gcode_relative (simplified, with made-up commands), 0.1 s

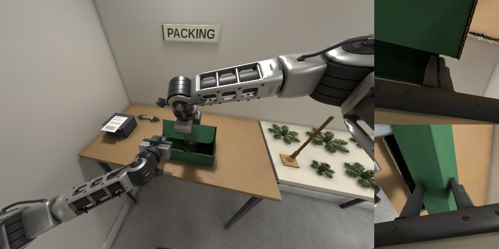R 472 14 166, 39 -10 -91, 90 -15 40, 48. L 491 121 101, 95 -13 -27, 13 99 -2, 2. Base. Head 3 42. Camera 123 5 499, 74 4 -67, 6 -100 0

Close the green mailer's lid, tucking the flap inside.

T1 G91 G1 X0.0 Y0.0 Z0.0 A0.0 B0.0 C0.0 S47.9
T2 G91 G1 X0.0 Y0.0 Z0.0 A0.0 B0.0 C0.0 S28.1
